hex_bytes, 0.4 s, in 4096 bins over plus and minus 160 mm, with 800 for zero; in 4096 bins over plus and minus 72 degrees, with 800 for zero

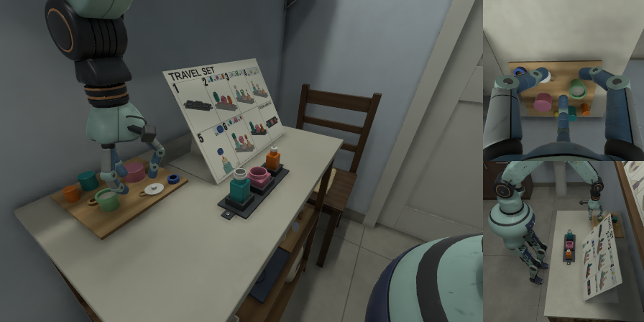R -216 251 363, 1 100 1, -90 1 -44, 55, tips 0 -35 147, 30 18 146, -31 18 146. Base. Camera 1144, 1 50 86, 100 -1 0

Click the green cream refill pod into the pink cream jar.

690A968C18008008009CB80080080080080080080F7FA802800800800
